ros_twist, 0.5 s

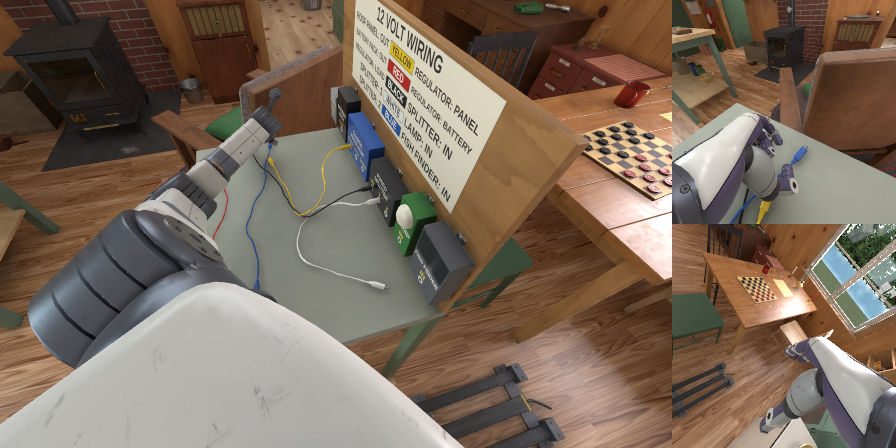R 429 -488 560, 0 0 -100, 100 0 0, 96, tips 15 -12 123, 21 106 124, 4 106 125, -13 107 122, -28 104 102. L 516 773 46, 50 18 -85, 35 -94 0, 18, tips 17 -24 107, 17 -70 108, 7 -43 74, -10 -40 66, -21 -39 59. Base. Head 44 52. Camera 104 52 617, 44 43 -79, 69 -72 0

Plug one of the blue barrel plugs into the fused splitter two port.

right_twist: {linear: {x: 0.000, y: 0.000, z: 0.000}, angular: {x: 0.00, y: 0.00, z: 0.00}}
right_gripper: {position: 0.096}
right_thumb: {thumb_x: 0.000, thumb_y: 0.000, thumb_z: 0.000}
right_index: {index_x: 0.000, index_y: 0.000, index_z: 0.000}
right_middle: {middle_x: 0.000, middle_y: 0.000, middle_z: 0.000}
right_ring: {ring_x: 0.000, ring_y: 0.000, ring_z: 0.000}
right_little: {little_x: 0.000, little_y: 0.000, little_z: 0.000}
left_twist: {linear: {x: 0.007, y: 0.002, z: -0.018}, angular: {x: 0.00, y: 0.00, z: 0.00}}
left_gripper: {position: 0.018}
left_thumb: {thumb_x: 0.000, thumb_y: 0.000, thumb_z: 0.000}
left_index: {index_x: 0.000, index_y: 0.000, index_z: 0.000}
left_middle: {middle_x: 0.000, middle_y: 0.000, middle_z: 0.000}
left_ring: {ring_x: 0.000, ring_y: 0.000, ring_z: 0.000}
left_little: {little_x: 0.000, little_y: 0.000, little_z: 0.000}
cmd_vel: {linear: {x: 0.000, y: 0.000}, angular: {z: 0.000}}
head: {pan: 0.00, tilt: 0.00}
